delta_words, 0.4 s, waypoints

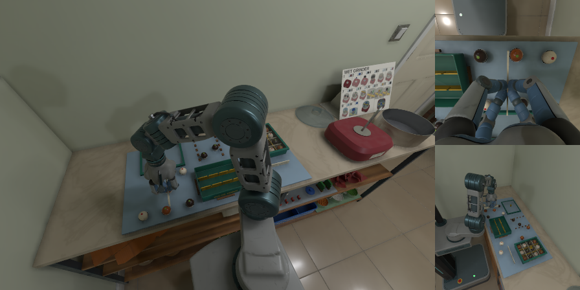R -198 604 346, 0 100 -3, -89 1 46, 3, tips 0 -11 156, 12 0 156, 0 11 156, -11 0 156. Base. Camera 704, 0 73 69, 100 0 0

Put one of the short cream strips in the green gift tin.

R right 154 down 2 away 63 tipnear 1 tipright 1 close 3t500517490i474500481m500474482r527500482 B500500500
